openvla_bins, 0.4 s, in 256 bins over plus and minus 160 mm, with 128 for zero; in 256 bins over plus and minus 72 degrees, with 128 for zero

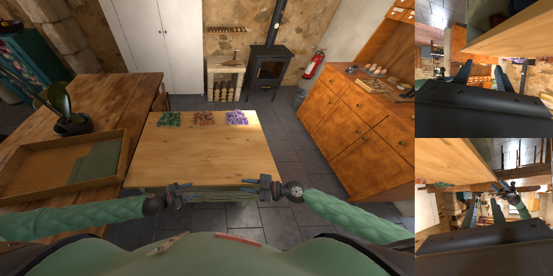R 171 222 668, -89 3 46, -23 84 -49, 30. L -76 268 730, 77 -6 64, -45 -76 47, 51. Base. Head 0 50. Camera 1608, 0 -64 -77

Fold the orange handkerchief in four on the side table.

128 128 128 128 128 128 70 115 76 185 97 108 87 117 128 128 128 128 128
